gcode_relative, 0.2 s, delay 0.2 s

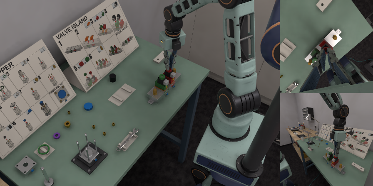R 370 -223 128, 0 0 -100, -63 -78 0, 9. Base. Camera 8 765 1115, 31 -59 -75, -89 -46 0

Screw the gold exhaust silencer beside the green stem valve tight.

G91 G1 X0.4 Y-0.4 Z20.8 A0.0 B0.0 C14.6 S28.2
